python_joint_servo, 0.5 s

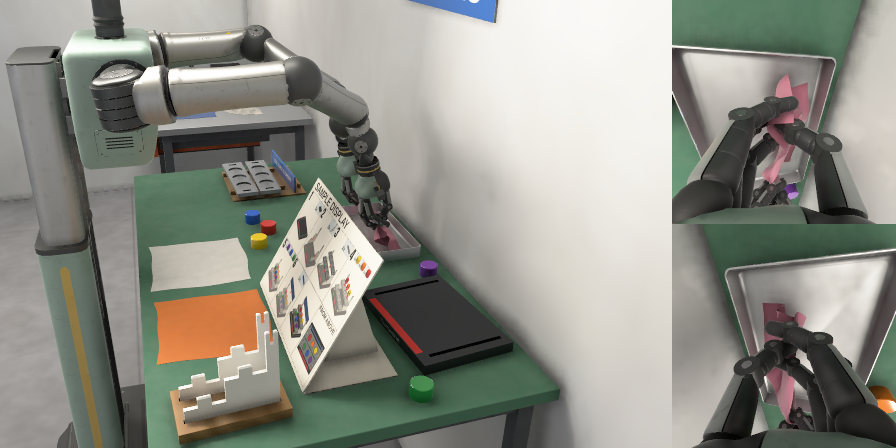R joints 98 12 -125 71 -54 6 -27, 679 -108 904, 23 0 -97, -97 0 -23, 0, tips 0 7 140, 23 -11 141, 0 20 149, -23 -10 141. L joints 97 5 -123 67 -56 5 -24, 679 51 906, 25 0 -97, 97 1 25, 0, tips 0 -3 140, 23 6 142, 0 -17 149, -23 4 143. Torso joints 784. Base. Camera 125 -1543 1617, 26 87 -43, 96 -28 1
right.servo_j([1.714, 0.208, -2.189, 1.244, -0.935, 0.099, -0.475])
right.gripper.move(0.000)
right.move_thumb(0.000, 0.007, 0.140)
right.move_index(0.023, -0.011, 0.141)
right.move_middle(0.000, 0.020, 0.149)
right.move_ring(-0.023, -0.010, 0.141)
left.servo_j([1.684, 0.092, -2.140, 1.165, -0.980, 0.085, -0.420])
left.gripper.move(0.000)
left.move_thumb(0.000, -0.003, 0.140)
left.move_index(0.023, 0.006, 0.142)
left.move_middle(0.000, -0.017, 0.149)
left.move_ring(-0.023, 0.004, 0.143)
torso.move(0.784)
base.move(0.000, 0.000, 0.000)

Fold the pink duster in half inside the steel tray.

right.servo_j([1.690, 0.226, -2.187, 1.297, -0.933, 0.069, -0.450])
right.move_thumb(0.000, 0.018, 0.132)
right.move_middle(0.000, -0.002, 0.141)
left.servo_j([1.674, 0.107, -2.162, 1.232, -0.958, 0.072, -0.377])
left.move_thumb(0.000, -0.014, 0.133)
left.move_middle(0.000, 0.002, 0.141)
left.move_ring(-0.023, 0.006, 0.141)
torso.move(0.783)
